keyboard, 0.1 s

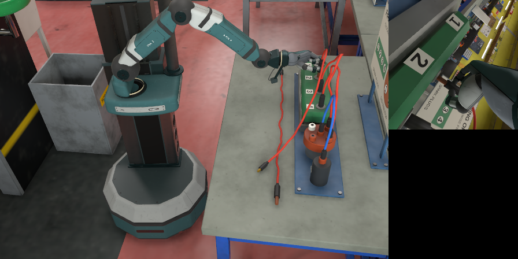R 420 881 1292, 75 9 -65, 66 -6 75, 4, tips 16 32 107, 18 58 110, 7 45 62. Base. Camera 1029, -5 67 74, 100 8 0

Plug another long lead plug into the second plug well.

> f2 x4
